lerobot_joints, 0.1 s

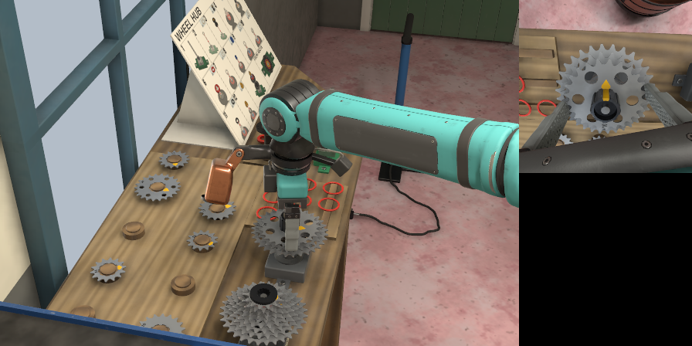R joints 24 -5 106 0 79 -45, 557 -218 92, 0 0 -100, -37 93 0, 102. Base. Camera 262 747 896, 28 -77 -57, -94 -34 0
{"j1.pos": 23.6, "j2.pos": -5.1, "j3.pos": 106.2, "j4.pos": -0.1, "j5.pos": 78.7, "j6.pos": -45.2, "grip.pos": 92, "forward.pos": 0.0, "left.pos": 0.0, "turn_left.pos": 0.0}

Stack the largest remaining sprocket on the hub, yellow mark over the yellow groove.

{"j1.pos": 23.7, "j2.pos": -5.0, "j3.pos": 106.2, "j4.pos": 0.0, "j5.pos": 78.6, "j6.pos": -45.0, "grip.pos": 82, "forward.pos": -0.1, "left.pos": -0.2, "turn_left.pos": 0.0}
